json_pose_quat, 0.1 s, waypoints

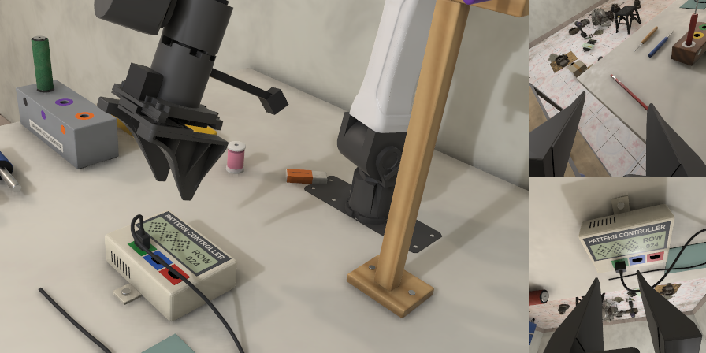R 338 -376 109, 37 -2 -93, 0 100 -1, 45. L 298 372 122, 74 -55 -39, -67 -60 -43, 75. Camera 662 69 434, -63 -60 -50, -72 69 8
{"right": {"position": [0.338, -0.376, 0.109], "rotation": [0.190, 0.000, 0.982, -0.008], "gripper": 0.045}, "left": {"position": [0.298, 0.372, 0.122], "rotation": [0.043, 0.705, -0.444, 0.551], "gripper": 0.075}}

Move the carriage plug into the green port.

{"right": {"position": [0.321, -0.376, 0.119], "rotation": [0.184, 0.002, 0.983, -0.007]}}
